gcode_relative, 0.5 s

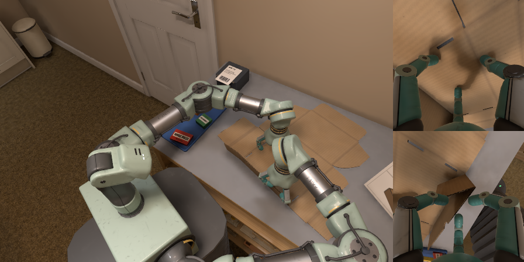R 437 -131 78, 1 0 -100, -100 0 -1, 41, tips 0 -29 133, 24 14 133, -24 14 133. L 563 7 17, -1 1 -100, 100 -1 -1, 90, tips 0 54 146, 45 -25 146, -46 -28 146. Base. Camera 62 -367 978, 27 55 -79, 79 -59 -14

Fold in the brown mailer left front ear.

T1 G91 G1 X79.3 Y24.8 Z-4.4 A1.0 B-0.1 C0.0 S31.1
T1 M100 (thumb) 0.0 6.0 -3.8
T1 M100 (index) -11.5 -6.7 -4.9
T1 M100 (middle) 11.3 -6.4 -4.9
T2 G91 G1 X-17.6 Y8.6 Z86.4 A-0.2 B-1.8 C-0.1 S88.4
T2 M100 (thumb) 0.0 1.0 0.6
T2 M100 (index) 1.3 -1.4 0.7
T2 M100 (middle) -1.4 -0.2 0.7
